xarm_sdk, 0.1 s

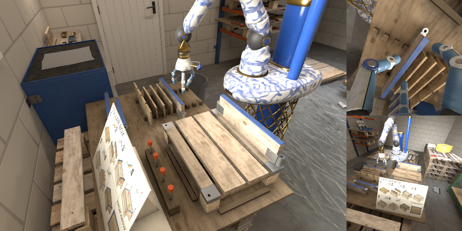R 423 -85 321, -1 1 -100, 100 0 -1, 83, tips 0 -17 147, 57 33 147, -57 33 147. Base. Camera 816 759 823, -28 -75 -60, -92 38 -4
arm.set_servo_cartesian([422.6, -84.8, 320.5, -179.5, -0.6, 90.2])
arm.set_gripper_position(497)
arm.move_thumb(0.0, -17.3, 146.5)
arm.move_index(56.6, 33.2, 146.6)
arm.move_middle(-57.0, 32.6, 146.9)
base.move(0.0, 0.0, 0.0)

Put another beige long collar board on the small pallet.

arm.set_servo_cartesian([439.6, -139.9, 296.4, -179.8, -0.1, 90.2])
arm.move_thumb(0.0, -17.8, 145.9)
arm.move_index(56.7, 33.2, 146.5)
arm.move_middle(-56.9, 32.5, 146.9)
